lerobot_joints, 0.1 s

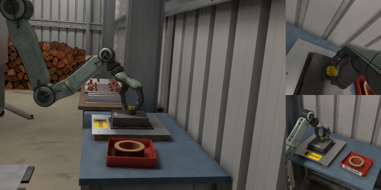R joints 10 14 119 -7 -97 8, 604 -95 88, 0 0 -100, 94 -35 0, 29, tips 8 33 146, 28 84 150, 4 78 149, -16 79 146. Torso joints 665. Base. Camera 402 -1464 401, 18 97 -18, 98 -17 7
{"j1.pos": 9.7, "j2.pos": 13.8, "j3.pos": 119.5, "j4.pos": -6.8, "j5.pos": -96.8, "j6.pos": 7.9, "grip.pos": 25, "thumb_x.pos": 7.7, "thumb_y.pos": 33.0, "thumb_z.pos": 146.3, "index_x.pos": 28.3, "index_y.pos": 83.5, "index_z.pos": 149.7, "middle_x.pos": 4.4, "middle_y.pos": 78.4, "middle_z.pos": 149.1, "ring_x.pos": -16.1, "ring_y.pos": 79.4, "ring_z.pos": 145.6, "t1.pos": 665.3, "forward.pos": 0.0, "left.pos": 0.0, "turn_left.pos": 0.0}

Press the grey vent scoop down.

{"j1.pos": 9.0, "j2.pos": 16.1, "j3.pos": 121.3, "j4.pos": -6.2, "j5.pos": -100.8, "j6.pos": 6.7, "grip.pos": 33, "thumb_x.pos": 17.0, "thumb_y.pos": 27.2, "thumb_z.pos": 147.4, "index_x.pos": 28.2, "index_y.pos": 87.3, "index_z.pos": 149.6, "middle_x.pos": 5.5, "middle_y.pos": 84.4, "middle_z.pos": 149.1, "ring_x.pos": -16.1, "ring_y.pos": 85.0, "ring_z.pos": 145.6, "t1.pos": 665.3, "forward.pos": 0.0, "left.pos": 0.0, "turn_left.pos": 0.0}
